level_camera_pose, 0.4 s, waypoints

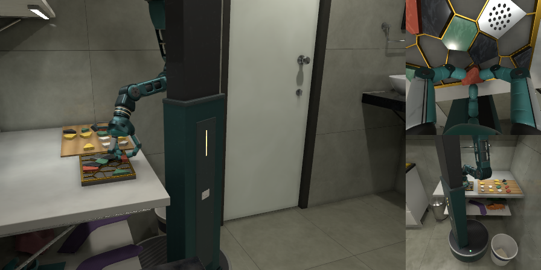R -294 442 1147, 0 100 -2, 36 2 93, 28, tips 0 -24 137, 18 11 136, -19 11 137. Base. Camera 470, 0 29 96, 100 -1 0
R426610537500600498536502593028t500500500i500500500m500500500 B500500500

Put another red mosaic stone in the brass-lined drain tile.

R426612537500600498536502593027t500499500i501500500m499500500
